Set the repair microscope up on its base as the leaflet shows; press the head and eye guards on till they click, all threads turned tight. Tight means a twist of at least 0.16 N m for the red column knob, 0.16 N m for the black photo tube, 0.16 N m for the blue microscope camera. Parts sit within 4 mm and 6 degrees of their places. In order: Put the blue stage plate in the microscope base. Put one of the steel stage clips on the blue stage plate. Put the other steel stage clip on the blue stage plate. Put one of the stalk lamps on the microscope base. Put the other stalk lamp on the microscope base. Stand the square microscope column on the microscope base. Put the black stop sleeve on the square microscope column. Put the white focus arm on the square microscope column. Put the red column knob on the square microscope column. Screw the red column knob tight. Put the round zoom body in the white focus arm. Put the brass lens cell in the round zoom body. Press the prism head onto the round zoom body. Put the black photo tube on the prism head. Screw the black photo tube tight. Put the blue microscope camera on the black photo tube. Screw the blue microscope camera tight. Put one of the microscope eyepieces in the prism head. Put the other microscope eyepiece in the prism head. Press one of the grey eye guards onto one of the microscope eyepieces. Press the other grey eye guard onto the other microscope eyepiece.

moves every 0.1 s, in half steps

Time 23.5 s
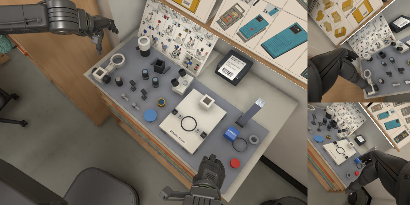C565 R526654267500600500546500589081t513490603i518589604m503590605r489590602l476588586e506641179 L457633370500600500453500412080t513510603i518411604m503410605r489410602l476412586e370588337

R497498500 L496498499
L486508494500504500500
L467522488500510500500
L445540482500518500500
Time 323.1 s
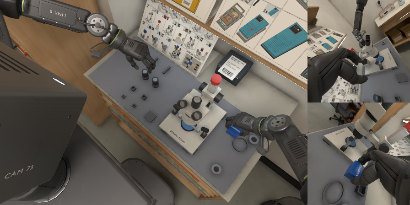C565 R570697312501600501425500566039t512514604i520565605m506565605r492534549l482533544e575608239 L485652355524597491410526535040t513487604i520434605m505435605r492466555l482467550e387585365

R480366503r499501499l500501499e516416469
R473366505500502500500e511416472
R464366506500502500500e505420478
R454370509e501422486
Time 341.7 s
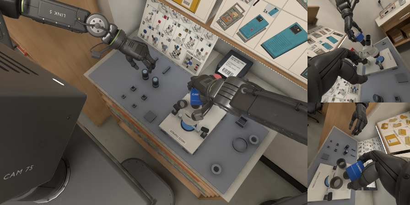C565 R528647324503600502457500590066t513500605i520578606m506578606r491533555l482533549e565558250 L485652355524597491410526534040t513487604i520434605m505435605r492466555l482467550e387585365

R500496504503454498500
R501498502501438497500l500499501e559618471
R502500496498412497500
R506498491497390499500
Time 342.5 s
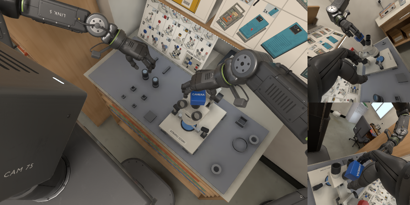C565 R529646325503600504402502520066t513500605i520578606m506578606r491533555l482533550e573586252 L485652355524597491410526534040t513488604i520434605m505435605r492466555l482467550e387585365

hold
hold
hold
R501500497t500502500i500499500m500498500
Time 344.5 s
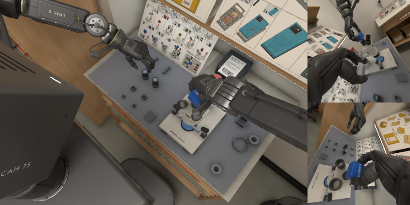C565 R528647324503600501468500595041t511513604i520565606m505568606r492533554l482533549e570565246 L484652356524597491410526534040t513488604i520434605m505435605r492466555l482467550e387585365

R503496498507600503500t503521496r500500497l501500498
R502496499507620503500t504521496i499488498m500487497l501500498e502552541
R500496500507630503500r500500498e479520574
R498496501507632503500t502521495r500500498l500500498e448474602
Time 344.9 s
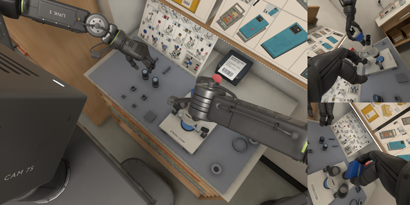C565 R529647324502600502535498594040t513514605i521565606m506568605r492533552l483533547e571574251 L485652355524597491410526534040t513487604i520434605m505435605r492466555l482467550e386585365

R497496499506632501500e414432620
R499496498503634501500r500500498l500500498e383406623
R501496497503634501500e362398612
R500496496502634499500r500501498l500501498e353412597
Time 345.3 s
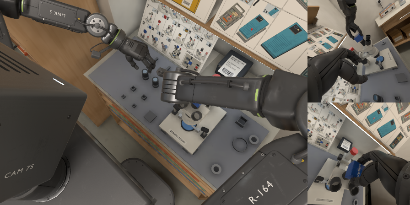C565 R528647325501600502586498551040t512514604i521564606m506567605r492533550l482533545e555561270 L485652355524597491410526534040t513488604i520434605m505435605r492466555l482467550e387585365

R502496496503634501500e384454578
R501494497503612501500
R500496496502570499500
Rr500501499l500501499
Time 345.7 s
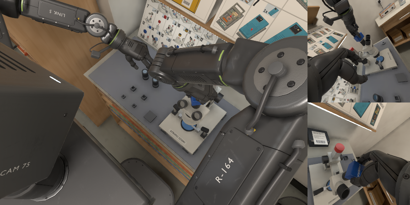C565 R529647325502600503599498487040t512513604i520564606m506567606r492534549l482534544e541556281 L485652355524597491410526534040t513487604i520434605m505435605r492466555l482467550e387584365

hold
Rt502516497i499493498m500492498
Rr500501499l500501499
hold
Ri499492499
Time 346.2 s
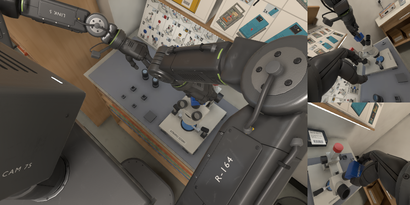C565 R528647325502600502599498485040t512513604i520564605m506567606r492535547l482535542e540556281 L485652355524597491410526534040t513488604i520434605m505435605r492466555l482467550e387584365

hold
R501494494
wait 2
Rt502518497i498491499m499491498r499501500
Rt502516498i499492499m499492498
Rt502517497m499491498
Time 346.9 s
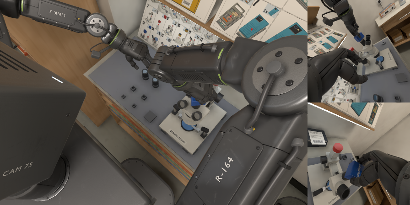C565 R529646324503600502599498485040t513513604i520564606m505567606r491536547l482535542e540556281 L485652355524597491410526534040t513487604i520434605m505435605r492466555l482467550e387584365

Rt501512499i499494499m500494499
R501496497500500500500t500504500i500498500m500498500
R501496497500496500500t500499500i500501500m500501500
R500496496500488500500i500502500m500502500
R500498496499478498500t500499500i500502500m500502500
R500498496499468498500t500498500i500503500m500503500
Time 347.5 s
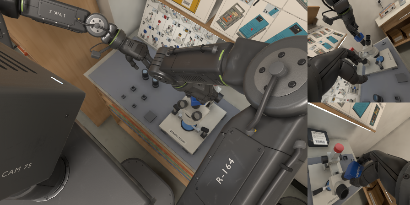C565 R529646324503600502600498490044t513511605i520566606m506569606r491536547l482535542e541555280 L484652355524597491410526534040t513487604i520434605m505435605r492466555l482467550e387584365

R500500496499458498500t500494500i500507500m500505500r500499501l500500501e497480488
R501498497499450498500t500490500i500511500m500510500r501498503l501498502
R501498497499438498500m500508500r500498506l500499503
R500498496497416499500m500504499r500500504l501498505e537490461
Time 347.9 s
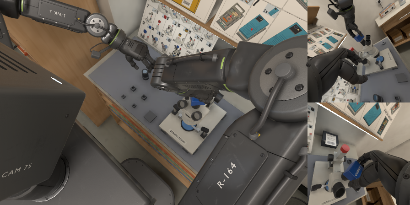C565 R529646324503600502599497514059t513504605i520575606m506576606r492535549l482534544e541552278 L485652355524597491410526534040t513488604i520434605m505435605r492466555l482467550e387585365

R500500496497394499500r500500503e585522436
R500500496498378497500r500500502l500500503e613546417
R501500494498372497500l500500501
R501498495498370497500r500500502l500500501e594542398
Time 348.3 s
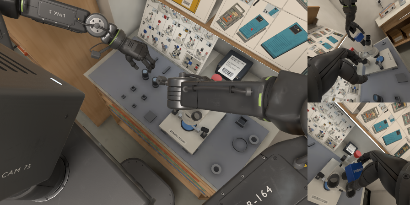C565 R529646325503600502566497575065t513500605i520578606m506578605r492534554l482533548e556556266 L485652355524597491410526534040t513487604i520434605m505435605r492466555l482467550e387585365

R499498494498368497500l500500501e587550393
R500498496498368497500e578560398
R501498494499372498500r500499501e554546420
R503498498502392499500l501500501
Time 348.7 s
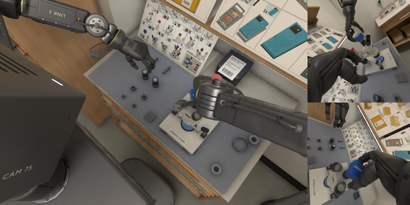C565 R528646324504600500495500600065t513500605i520578606m506578605r492534555l482533549e568564249 L484652355524597491410526534040t513488604i520434605m505435605r492466555l482467550e386585365

R502498499503414501500e485466495
R501496502503432501500e478462511
R500494504502442499500e504512500
R500496504502434499500
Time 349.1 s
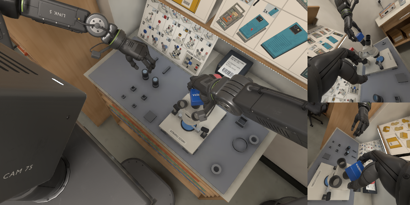C565 R529646324504600503451500587065t513500605i520578606m506578605r492533556l482533550e567560248 L484652355524597491410526534040t513487604i520434605m505435605r492466555l482467550e387585365

R502500499499410498500
R503500493497388499500
R502498492496374500500
R497496495497388502500e495572553
